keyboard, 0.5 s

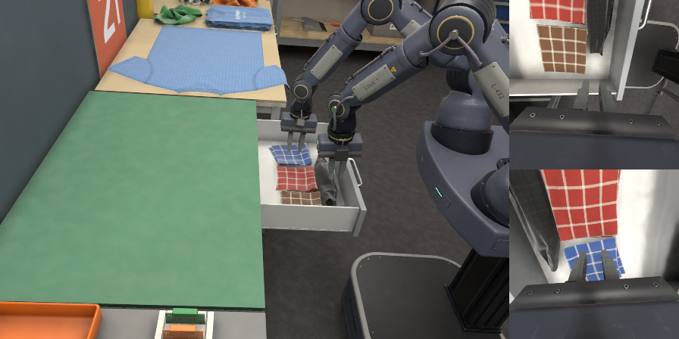R 191 754 1105, 0 100 0, -100 0 2, 24. L 276 671 865, 11 99 0, 99 -11 -2, 16. Base. Camera 1443, 5 61 79, 100 -7 0

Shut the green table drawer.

R> d37 r52 s10
